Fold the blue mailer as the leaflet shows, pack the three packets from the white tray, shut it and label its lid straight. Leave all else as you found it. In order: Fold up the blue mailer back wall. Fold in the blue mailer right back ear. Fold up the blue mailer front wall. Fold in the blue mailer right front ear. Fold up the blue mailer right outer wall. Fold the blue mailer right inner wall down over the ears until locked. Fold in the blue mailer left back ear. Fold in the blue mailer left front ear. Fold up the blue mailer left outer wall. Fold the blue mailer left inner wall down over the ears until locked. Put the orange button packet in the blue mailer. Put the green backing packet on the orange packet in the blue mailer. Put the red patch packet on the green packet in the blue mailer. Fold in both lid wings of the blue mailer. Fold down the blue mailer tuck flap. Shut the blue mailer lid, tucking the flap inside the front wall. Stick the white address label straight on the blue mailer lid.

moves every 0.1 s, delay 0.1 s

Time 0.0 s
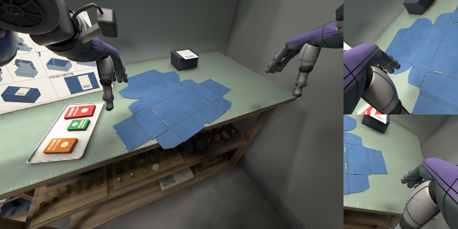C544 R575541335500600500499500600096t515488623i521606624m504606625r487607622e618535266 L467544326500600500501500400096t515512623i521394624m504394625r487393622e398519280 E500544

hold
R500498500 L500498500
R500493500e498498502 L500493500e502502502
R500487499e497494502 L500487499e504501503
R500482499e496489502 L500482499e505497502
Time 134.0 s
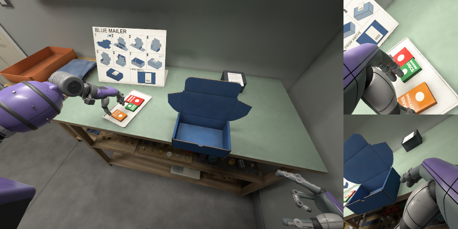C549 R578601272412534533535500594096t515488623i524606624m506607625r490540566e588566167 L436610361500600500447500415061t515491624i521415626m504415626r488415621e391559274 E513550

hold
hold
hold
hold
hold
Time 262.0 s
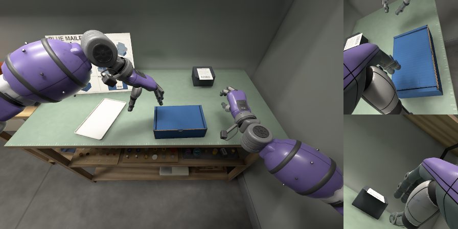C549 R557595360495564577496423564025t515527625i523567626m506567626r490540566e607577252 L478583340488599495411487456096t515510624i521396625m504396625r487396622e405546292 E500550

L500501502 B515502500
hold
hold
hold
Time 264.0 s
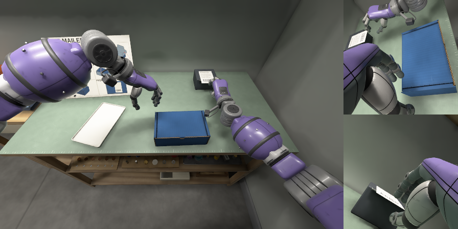C549 R552605391498564577498423564025t515527625i523567626m506567626r490540566e586584271 L478584340488599494411487456052t515485624i521418625m504417625r487416622e405546289 E500550

R499501506
R499503516
R499503522
R499503523
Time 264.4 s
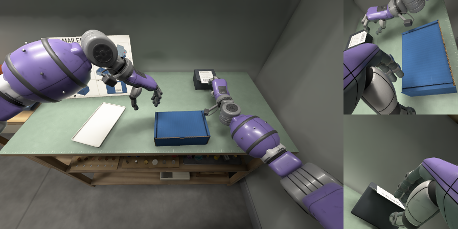C549 R552606395498564577498423564025t515527625i523567626m506567626r490540566e581584275 L478584340488599494411487456057t515489624i521417625m504417625r487416622e405546289 E500550

R500501520
R500501516
R500500515
R500500515
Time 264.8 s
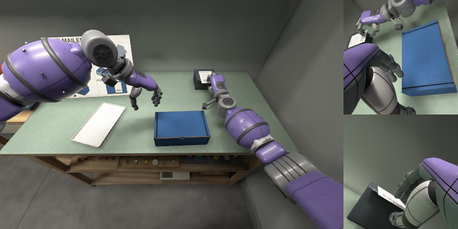C549 R552607403498564577498423564025t515527625i523567626m506567626r490540566e574582281 L478584340488599494411487456057t515489624i521417625m504417625r487416622e405546289 E500550

R500500512
hold
hold
hold
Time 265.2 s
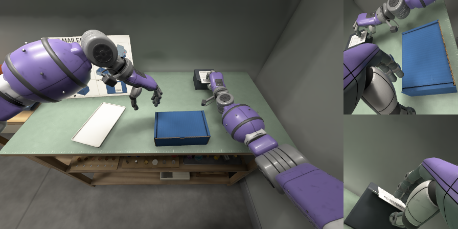C549 R551607407498564577498423564025t515527625i523567626m506567626r490540566e571581284 L478584340488599494411487456057t515489624i521417625m504417625r487416622e405546289 E500550

hold
hold
hold
R500500499
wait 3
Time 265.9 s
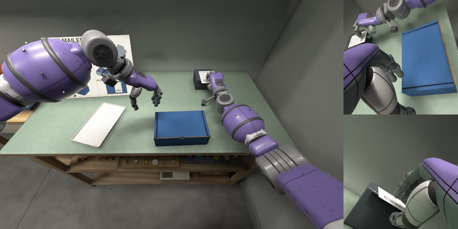C549 R551607407498564577498423564025t515527625i523567626m506567626r490540566e571581283 L478584340488599494411487456057t515489624i521417625m504417625r487416622e405546289 E500550

Rt500507500i500494500m500494500
hold
Ri500494500m500494500
Rt500506500i500494500m500494500
Rt500505500i500494500m500494500
